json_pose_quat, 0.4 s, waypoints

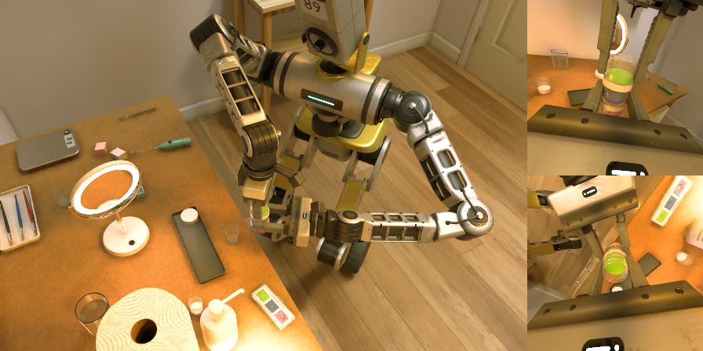R 452 3 909, 0 0 -100, 96 27 0, 39. L 453 0 868, 35 -94 0, -94 -35 0, 40. Base. Camera 992 304 1706, -59 -32 -75, -48 88 0
{"right": {"position": [0.452, 0.003, 0.909], "rotation": [0.000, 0.604, 0.797, 0.000], "gripper": 0.039}, "left": {"position": [0.453, 0.000, 0.868], "rotation": [0.404, 0.581, -0.405, 0.579], "gripper": 0.040}, "base": [0.000, 0.000, 0.000]}

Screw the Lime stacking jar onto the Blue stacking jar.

{"right": {"position": [0.452, 0.002, 0.909], "rotation": [0.001, 0.603, 0.798, 0.001], "gripper": 0.054}, "left": {"rotation": [0.405, 0.580, -0.404, 0.580], "gripper": 0.000}}
